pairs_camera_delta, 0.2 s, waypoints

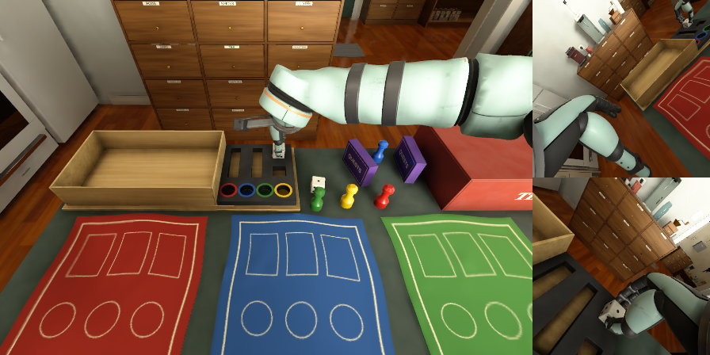R 27 -70 538, 0 66 75, 5 -75 66, 21, tips 13 20 104, 17 54 105, 3 55 105. L -412 50 226, 0 67 75, 0 75 -67, 81, tips 13 10 103, 18 -89 104, 3 -90 105. Base. Head 0 28. Camera 400, 0 -66 -75

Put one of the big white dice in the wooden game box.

R: position x=+0 y=+4 z=+4 rotation rx=-0.1 ry=+0.7 rz=+0.0 grip=-15 thumb thumb_x=+1 thumb_y=+13 thumb_z=-3 index index_x=+0 index_y=-9 index_z=-3 middle middle_x=+0 middle_y=-4 middle_z=-1 | L: position x=+0 y=+0 z=+0 | base forward=+0 left=+0 turn_left=+0.0
